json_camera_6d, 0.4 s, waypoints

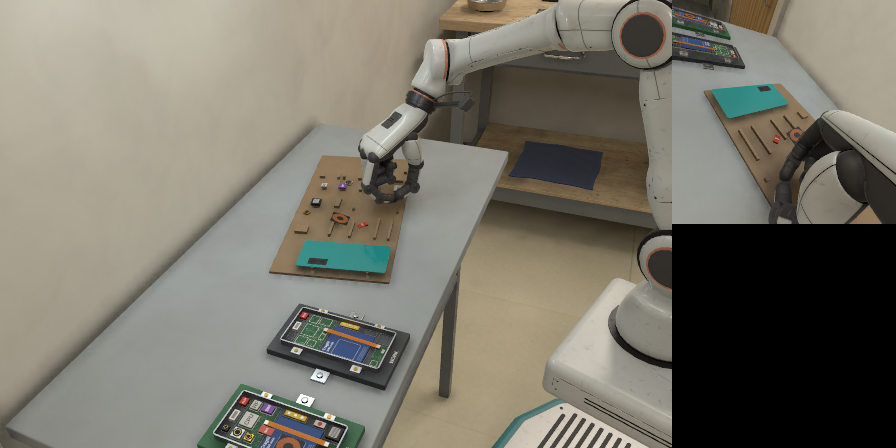R 118 -46 1256, 11 89 44, -94 23 -25, 0, tips 24 54 155, 26 79 157, 9 62 98, -14 58 87, -30 57 78. Base. Camera 706, -5 -82 -57
{"arm": {"position": [0.118, -0.046, 1.256], "rotation": [0.327, 0.383, -0.864, -0.939, 0.233, -0.252], "gripper": 0.000, "thumb": [0.024, 0.054, 0.155], "index": [0.026, 0.079, 0.157], "middle": [0.009, 0.062, 0.098], "ring": [-0.014, 0.058, 0.087], "little": [-0.030, 0.057, 0.078]}, "base": [0.000, 0.000, 0.000]}

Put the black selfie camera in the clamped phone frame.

{"arm": {"position": [0.055, -0.004, 1.137], "rotation": [0.550, 0.310, -0.775, -0.823, 0.360, -0.440], "gripper": 0.000, "thumb": [0.025, 0.056, 0.153], "index": [0.027, 0.077, 0.156], "middle": [0.009, 0.062, 0.098], "ring": [-0.014, 0.058, 0.086], "little": [-0.029, 0.057, 0.079]}, "base": [0.000, 0.000, 0.000]}
